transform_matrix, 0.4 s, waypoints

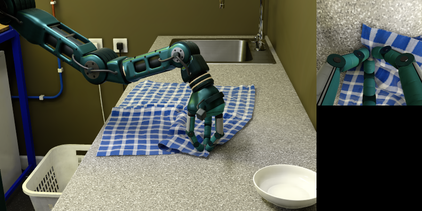R 326 -580 927, 0 0 -100, -16 99 0, 7, tips 0 -9 154, 11 7 154, -11 6 154. Camera -425 -1362 1432, 57 75 -34, 79 -62 -3
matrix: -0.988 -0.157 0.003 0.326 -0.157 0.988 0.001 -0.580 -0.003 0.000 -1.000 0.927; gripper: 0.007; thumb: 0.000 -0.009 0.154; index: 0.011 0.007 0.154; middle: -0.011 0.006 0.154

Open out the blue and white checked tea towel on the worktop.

matrix: -0.988 -0.156 0.001 0.328 -0.156 0.988 0.006 -0.583 -0.002 0.006 -1.000 0.932; gripper: 0.000; thumb: 0.000 0.007 0.146; index: -0.005 -0.002 0.144; middle: 0.005 -0.003 0.144
